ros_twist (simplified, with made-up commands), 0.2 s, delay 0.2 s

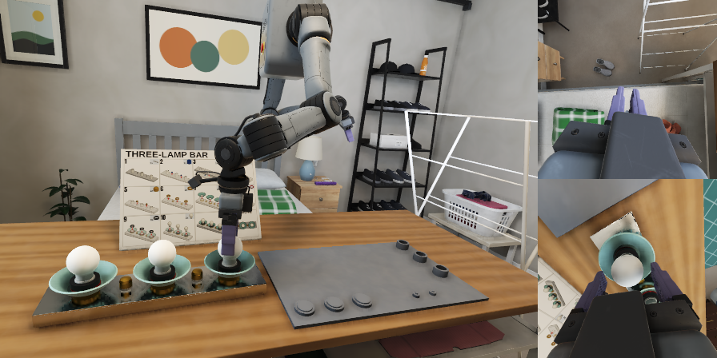R -182 -639 122, -1 0 -100, -7 -100 0, 80. L 438 301 271, 48 13 -87, -4 -98 -17, 14. Base. Camera -182 -1288 446, 12 96 -26, 99 -10 8

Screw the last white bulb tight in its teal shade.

right_twist: {linear: {x: -0.003, y: 0.010, z: 0.084}, angular: {x: -0.02, y: 0.35, z: 0.92}}
right_gripper: {position: 0.080}
left_twist: {linear: {x: 0.000, y: 0.000, z: 0.000}, angular: {x: 0.00, y: 0.00, z: 0.00}}
left_gripper: {position: 0.014}
cmd_vel: {linear: {x: 0.000, y: 0.000}, angular: {z: 0.00}}
